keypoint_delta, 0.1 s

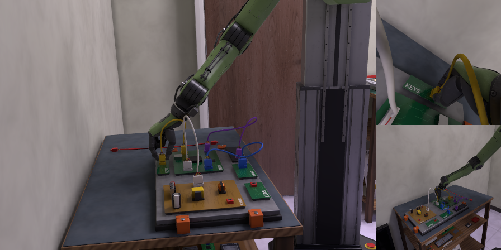R -102 433 1196, -2 100 3, -100 -2 1, 3, tips 14 35 124, 15 62 125, 7 45 63, -10 43 56. Base. Camera 1271, -1 27 96, 100 5 0

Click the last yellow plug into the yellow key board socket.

R498509503499500502508501502t508539478i509461477m500500500r500500500
